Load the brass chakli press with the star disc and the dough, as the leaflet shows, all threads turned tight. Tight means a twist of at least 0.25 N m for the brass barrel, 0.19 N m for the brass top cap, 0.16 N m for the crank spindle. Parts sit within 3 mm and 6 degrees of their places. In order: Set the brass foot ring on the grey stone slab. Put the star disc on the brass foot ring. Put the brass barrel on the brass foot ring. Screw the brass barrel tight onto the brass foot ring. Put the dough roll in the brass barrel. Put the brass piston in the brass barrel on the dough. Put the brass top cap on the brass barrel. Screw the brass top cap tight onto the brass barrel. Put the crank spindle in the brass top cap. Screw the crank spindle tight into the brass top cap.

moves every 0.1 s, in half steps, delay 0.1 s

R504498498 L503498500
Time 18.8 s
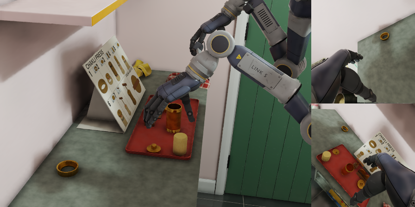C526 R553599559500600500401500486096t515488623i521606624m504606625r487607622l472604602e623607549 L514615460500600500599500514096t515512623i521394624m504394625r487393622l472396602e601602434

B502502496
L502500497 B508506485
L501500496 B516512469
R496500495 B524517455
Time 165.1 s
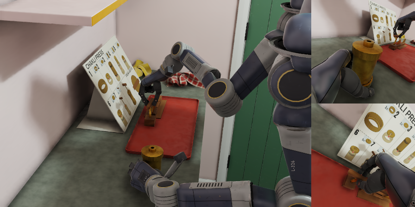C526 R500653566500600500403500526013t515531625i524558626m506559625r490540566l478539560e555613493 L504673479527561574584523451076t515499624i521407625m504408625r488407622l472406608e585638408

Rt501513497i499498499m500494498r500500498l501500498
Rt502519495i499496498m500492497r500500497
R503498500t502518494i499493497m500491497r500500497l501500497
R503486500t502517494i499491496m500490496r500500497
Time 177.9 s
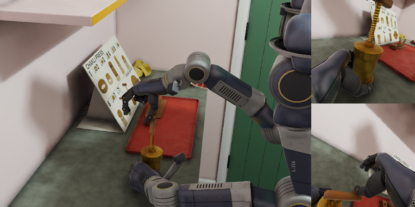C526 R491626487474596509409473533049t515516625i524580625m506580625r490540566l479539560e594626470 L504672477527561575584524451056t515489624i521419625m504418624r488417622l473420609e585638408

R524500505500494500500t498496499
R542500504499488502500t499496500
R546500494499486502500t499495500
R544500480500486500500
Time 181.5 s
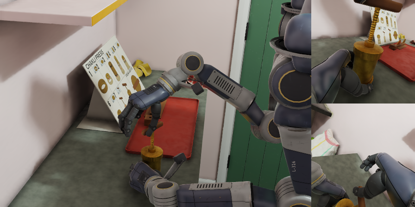C526 R491628465476596486415473454053t517512625i524580625m506580625r490540566l479539560e587628478 L504672477527561575584524451056t516489624i521418625m504418625r488418622l473420609e585638408

R490500517499488502500t498503499
R498498513499488502500t497502499
R501484506500492500500
R506470502501498498500t497499500
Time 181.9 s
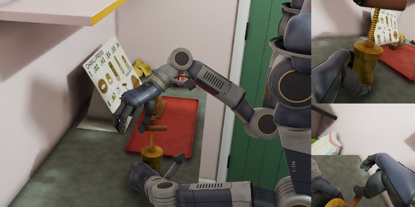C526 R488628468477596484420472447049t517516624i524580625m506580625r490540566l479539560e582626479 L504672477527561575584524451056t516489624i521418625m504418625r488418622l473420609e585638408

R522474507506500492500t499498500
R538484513512500484500
R549494521515500479500t500498500
R553502526515500476500e492490491 Lt500470494m499507500
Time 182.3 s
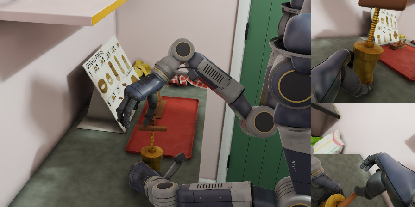C526 R492623470483598488419480445051t514515624i524580625m506580625r490540566l479539560e579624477 L504672477527561575584524451056t516489624i521418625m504418625r488418622l473420609e585638408

R547504524514500478500e492488484
R537502517512500484500e494490488
R521500508507500490500
hold
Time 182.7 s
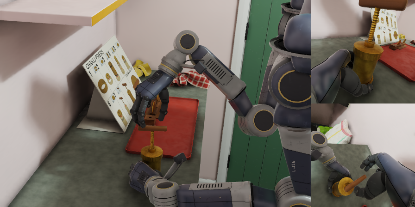C526 R503624475499600499417499444052t514514624i524580625m506580625r490540566l479539560e577622475 L504672477527561575584524451056t515489624i521418625m505418625r488418622l473420609e585638408

hold
hold
R502508501500498500500
R502516501500496500500
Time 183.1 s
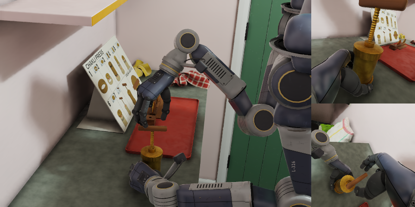C526 R503624475500600499417500444052t514514624i524580625m506580625r490540566l479539560e577622475 L504672477527561575584524451056t515489624i521418625m505418625r488418622l473420609e585638408

R502518501
R502520501
R503520500
R503518500502502501500
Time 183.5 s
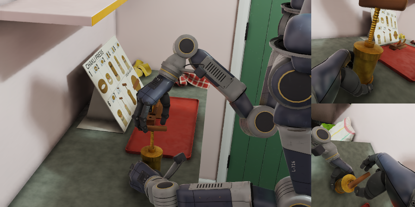C526 R503629475500600500418500442052t514514624i524580625m506580625r490540566l479539560e580624477 L504672477527561575584524451056t515489624i521418625m505418625r488418622l473420609e585638408

R502510501502514501500
R502504501500530500500
R500500500500536500500
R501500498500538500500
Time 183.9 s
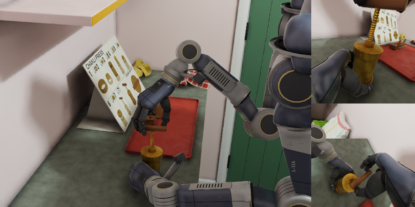C526 R503630475500600500409500458052t514513624i524580625m506581625r490540566l479539560e584626477 L504672477527561575584524451056t515489624i521418625m505418625r488418622l473420609e585638408

R501498498500538500500t502500501
R500498500500536500500e518498486
R500500500500536500500
R501500498500538500500
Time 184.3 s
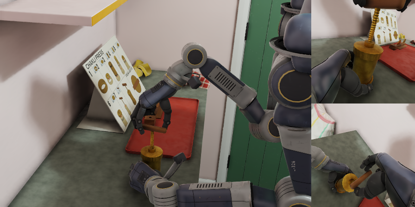C526 R503630475501600500401501485053t514512625i524580625m506581625r490540566l479539560e587626474 L504672477527561574584523451056t515489624i521418625m505418625r488417622l473420609e585638408

R500500500502538501500t502501500
R500498500502536501500
R502498501500536500500
R500500500500538500500t502502500
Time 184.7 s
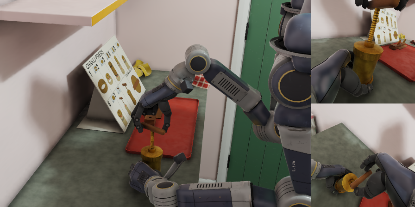C526 R502630475500600500400500509053t515513625i524580625m506581625r490540566l479539560e589626473 L504672477527561574584523451056t515489624i521418625m505418625r488417622l473420609e585638408

R500500500500538500500
R500498500500536500500
R500500500500536500500
R500500500500538500500t504502500
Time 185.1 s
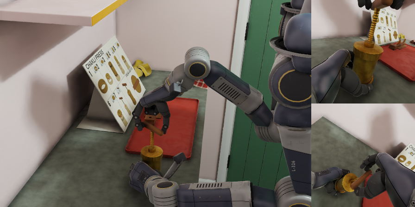C526 R502630475501600500407500537053t513513625i524580625m506581625r490540566l479539560e590624470 L504672477527561574584523450056t515489624i521418625m505418625r488417622l473420609e585638408

R500498500500538500500e497484478
R501500498500538500500m500499501
R501500498500538500500t506502500m500498501
R502500501500536500500t507502500 Lt502471494i500514498m498507499r501505499
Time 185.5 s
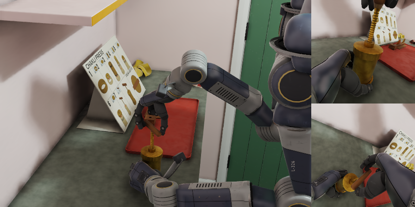C526 R502630475500600500423500563053t512513624i524580625m507582626r490540566l479539560e588621466 L504672477527561574583523450056t514489624i521418625m505418625r488417622l473420609e584638408

R502500501500524500500t508502500m499497500
hold
Rt509503500m498496499
Rt510503500
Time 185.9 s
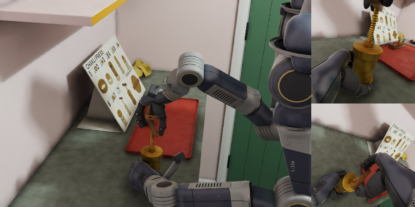C526 R502630475500600501429500570053t512513624i524580625m508582626r490540566l479539560e588620465 L504672478528561574583523450055t514489624i521419625m505418625r488417622l473420609e584638408

R502500501498500499500m497495499
R503500500500486500500t510503500 Lt503471495i500513499m497506500r501505500
R503500500500472500500t510503500
R503498500500468500500t509503500
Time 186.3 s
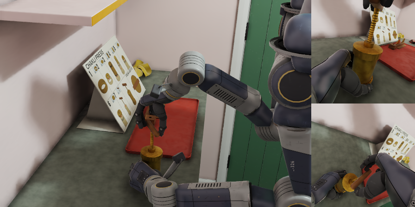C526 R502630475500600501423500564053t515513624i524580625m506581625r490540566l479539560e588620466 L504672477528561574583523450055t515489624i521419625m504418625r488417622l473420609e584638408

R503496500500468500500
R501482498500480500500
R503464500t503502500 Lt502478497i500510499m499505500r501503500
R510454507497498500500t501502500m501500500e489480482 Lt500493500i500503500m500502500r500501500
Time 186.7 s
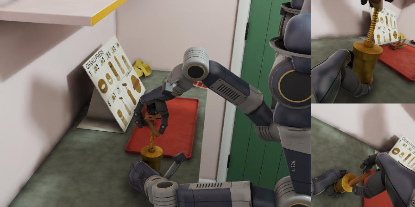C526 R502628475500600501413500549050t521514624i524580625m505578625r490540566l479539560e589622468 L504672477527561574584523450055t516489624i521418625m504417625r488417622l473420609e585638408

R520456520498496499500t497500500m501502500e493486485 Lt499501500i500499500m500499500r500499500l500499500
R542464544500492500500t494498500m501503500e503504502 Lt499502500i500498500m500498500r500497500l500497500
R564474565500488500500t494498500e514520518 Lt499502500i500496500m499496500r500496500l500496500
R573484573500486500500e518526526 Lt499503500i500496500m499496500r500495500l500496500
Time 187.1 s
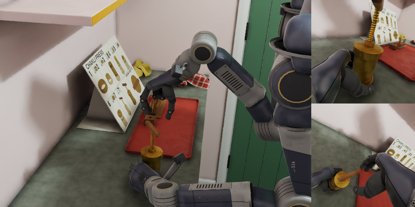C526 R508619482500600500410500544050t518514624i524580625m506580625r490540566l479539560e588621466 L504673477527561575584523451061t516492624i521417625m505415625r488415622l473418609e585638408

R569492571501488498500 Lt499512499i500489500m499488500r500489500l500491499
R557498557501488498500 Lt500514499i500488500m500485500r500487500l500488497
R540500540500490500500 L501498498t500510500i500490500m500491500r499491499l500490497
R520500520 L497494488l500494498
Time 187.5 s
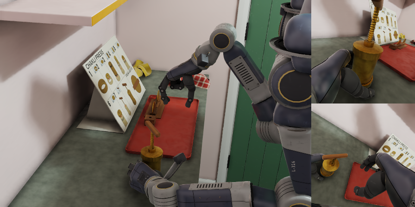C526 R522618495500600500406500535052t515514624i524580625m506580625r490540566l479539560e591626472 L504673477527561574584523451085t515503624i521404625m504402625r488403622l473407607e585638408

R507500508 L492490474l500497499
L489486467l499498499
L490484466t500499500
R503498500 L489480465
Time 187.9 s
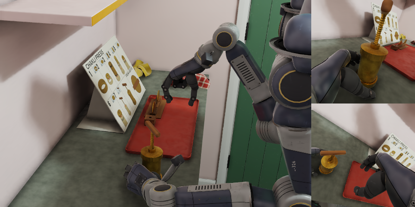C526 R523618497500600500406500534052t515514624i524580625m506580625r490540566l479539560e592627473 L501670471527561574584523451089t515505624i521402625m504401625r487401621l473404606e584638409

L488474462
L486464455
L484458448
L482456447
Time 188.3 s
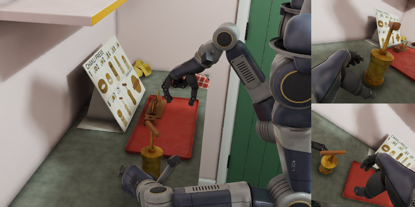C526 R523618497500600500406500535052t515514624i524580625m506580625r490540566l479539560e592627473 L498664462527561574584523451088t515505624i521402625m504401625r487401621l473404607e582639411

L484458451
L487464461
L493476472
L497488488
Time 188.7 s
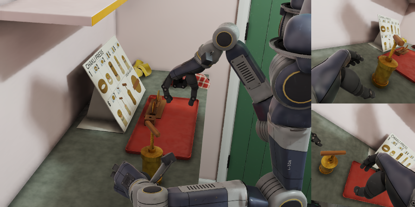C526 R523618497500600500406500535052t515514624i524580625m506580625r490540566l479539560e592627473 L494656452527561575584523451088t515505624i521402625m504401625r487401621l473404607e577639413

hold
L502498501
hold
hold
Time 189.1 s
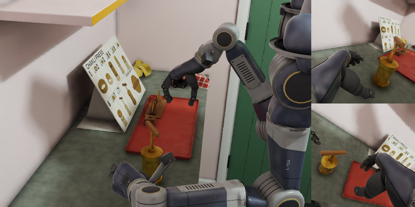C526 R523618497500600500406500535052t515514624i524580625m506580625r490540566l479539560e592627473 L494655451527561574584523451088t515505624i521402625m504401625r487401621l473404607e576639414

hold
hold
L503498502
hold
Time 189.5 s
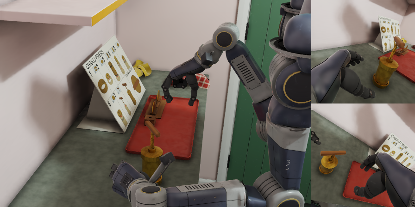C526 R523618497500600500406500535052t515514624i524580625m506580625r490540566l479539560e592627473 L494655451527561574584523451088t515505624i521402625m504401625r487401621l473404607e576639414

hold
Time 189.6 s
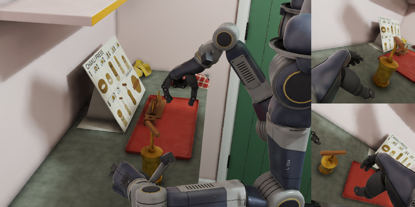C526 R523618497500600500406500535052t515514624i524580625m506580625r490540566l479539560e592627473 L494655452527561574584523451088t515505624i521402625m504401625r487401621l473404607e576639414

hold
hold
hold
hold
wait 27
done
